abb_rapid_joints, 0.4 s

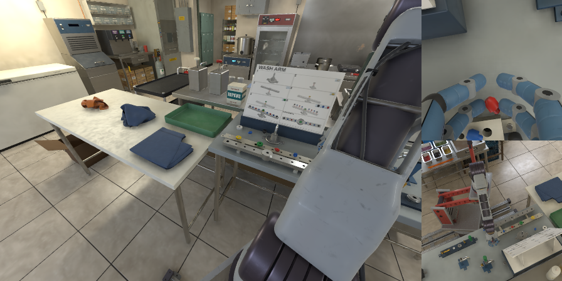R joints 74 35 100 3 32 82, 465 -596 923, 9 -20 -98, -93 -37 -1, 12, tips 18 -14 147, 18 14 146, -18 16 147, -18 -16 147. Torso joints 403. Base. Head -31 37. Camera 289 145 1388, 69 -41 -60, -52 -86 0
MoveAbsJ [73.9,34.9,100.5,3.2,32.0,81.9], vmax, fine, tool0;
g_MoveTo 11.7;
Set_thumb [18.4,-13.9,146.5];
Set_index [18.4,13.8,146.5];
Set_middle [-18.4,16.0,147.4];
Set_ring [-18.4,-15.9,147.4];
Set_torso [403.0];
Set_base [0.0,0.0,0.0];
Set_head [-31.0,36.9];

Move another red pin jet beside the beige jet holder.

MoveAbsJ [78.3,38.1,97.3,0.5,31.7,86.6], vmax, fine, tool0;
g_MoveTo 12.1;
Set_thumb [18.4,-13.8,146.8];
Set_index [18.4,13.9,146.5];
Set_middle [-18.4,7.7,144.0];
Set_ring [-18.4,-8.4,144.4];
Set_base [0.1,0.0,0.0];
